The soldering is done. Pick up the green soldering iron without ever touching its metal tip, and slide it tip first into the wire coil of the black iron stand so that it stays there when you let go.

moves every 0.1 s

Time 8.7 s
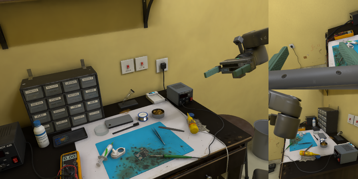C525 R570569416417507445449529581110e623508373

R500500500500500500460
R495508497502502496460
R487519492505504491460
R478531485507507485460
R472541481509509480460
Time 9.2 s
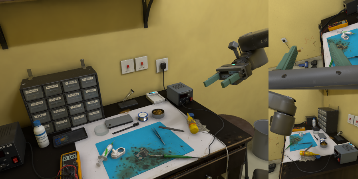C525 R563579411415525453460530587060e624508367

R469545478511510478472
R469546478512511477500
R472545480512511477500
R474543482511510478500
R476541484510510479500
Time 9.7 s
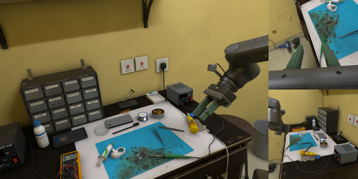C525 R548601401426562474485523596042e631508353

R477541487510510480500
R479540490510509482500
R481537493509508484500
R484532495507507485500
R487528498506506488500
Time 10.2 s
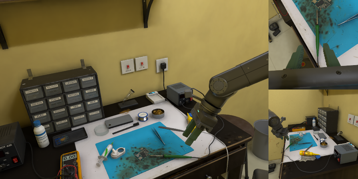C525 R537623396450586498507507600042e625507361

R490524500506505490500
R494518501504504492500
R496512501503503495500
hold
R500501500
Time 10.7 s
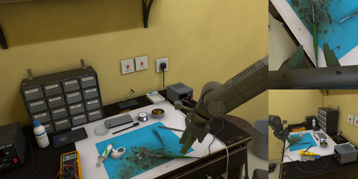C525 R534630396459591505512500599042e613508364

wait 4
R502499500
hold
hold
hold
R499507502
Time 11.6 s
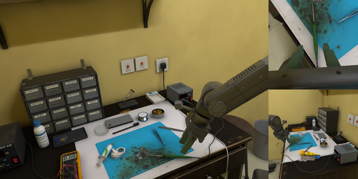C525 R534630396459591505512500599042e613508364

R497514504
R494519504
R493519504
R494517503
R495514502
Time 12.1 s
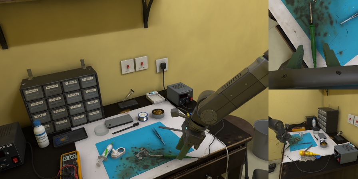C525 R531639398459591505512500599042e601510367

R497510501
R498506501
hold
hold
R501499500499500500460
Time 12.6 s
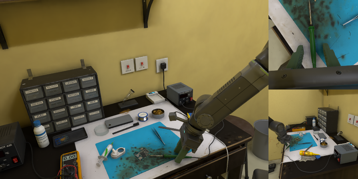C525 R530642398459591505512500599042e597511368

R501499500499500500460
R501500500500500500460
R501500500
R501499500500501500468
hold
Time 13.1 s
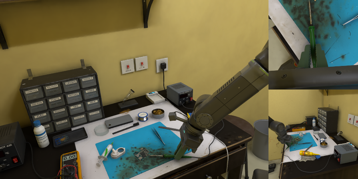C525 R530642398459591505513500599010e597511368

hold
hold
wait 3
R502487502
R503472507501499500500
R506460519503496497500
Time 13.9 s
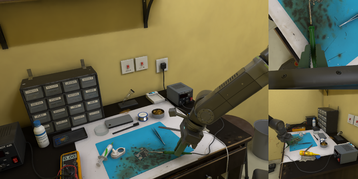C525 R530637400459591505512500599010e603510367

R508455532506493493500
R509457545508492492500
R510464552508492491500
R508470557508491491500
R506474560509491491500
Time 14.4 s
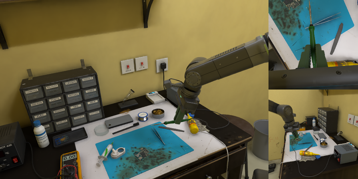C525 R534616423471595512497487599010e611509368

R505478562509491491500
R503480562509492491500
R500482563508492491500
R498484563508491491500
R497485564509491491500
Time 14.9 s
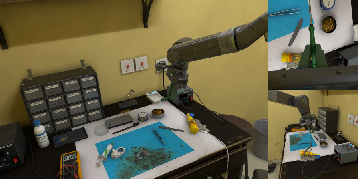C525 R534605456484596522478474594010e600512380

R495486563509491492500
R492487563509491492500
R489488563509492492500
R487490563509492491500
R484492562508491491500
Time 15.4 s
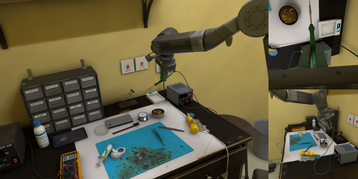C525 R530599487493594534461466585010e586522398

R481495561508491492500
R478497558508492493500
R476502550508493493500
R476508541507493494500
R479512528506494495500
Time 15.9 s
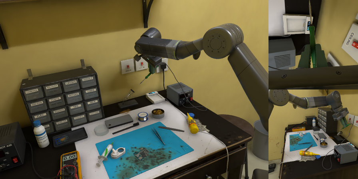C525 R518598517501589546443463573010e569541417

R485513516504496497500
R492508506
R498502501
R500499499501500500500
hold
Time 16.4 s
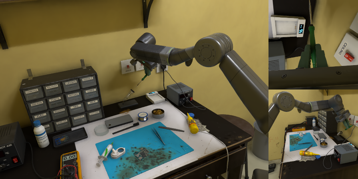C525 R512602524502587550438462569010e565547420

hold
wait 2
R501498498
hold
R500498498
hold
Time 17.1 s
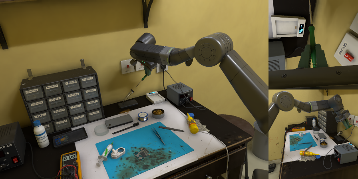C525 R512602523502587550438461569010e565547420

hold
hold
R495504497500500499500
R489510496501500498500
R484514494
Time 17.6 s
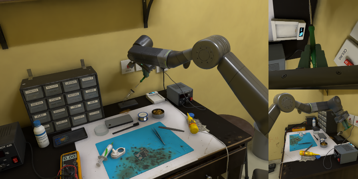C525 R509605522503586551438462568010e563549420

R484514493
R484514493
R485513493
R486512493
R489509494
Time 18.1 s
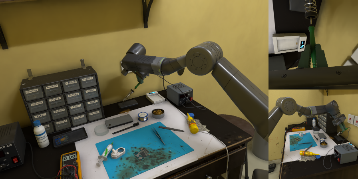C525 R500613519504586551438462568010e558554419

R491507496
R493506496
R493506496
R494505496
R494505497
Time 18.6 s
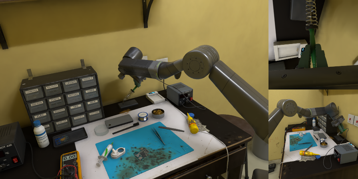C525 R496617517503586551438462568010e555556419

R495505497
R496504497
R497502498
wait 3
R501499499500500500528
hold
